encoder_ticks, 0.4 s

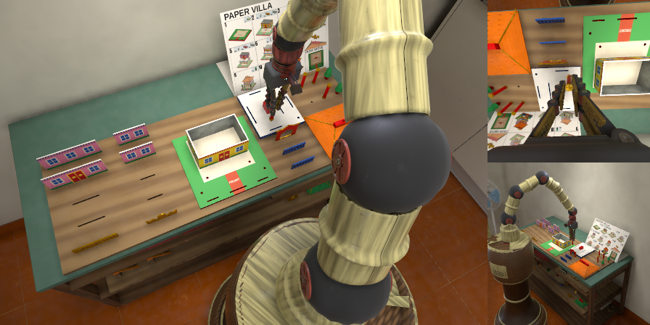R joints 46 24 32 92 -1 32 -20, 424 -403 175, 0 -1 -100, 42 91 -1, 13. Torso joints 329. Base. Camera 120 173 984, 27 -39 -88, -76 -65 6
2567,2316,2407,3093,2041,2414,1818,13,329,0,0,2048

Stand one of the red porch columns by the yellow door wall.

2459,2227,2432,3189,2049,2390,1919,12,329,0,0,2048
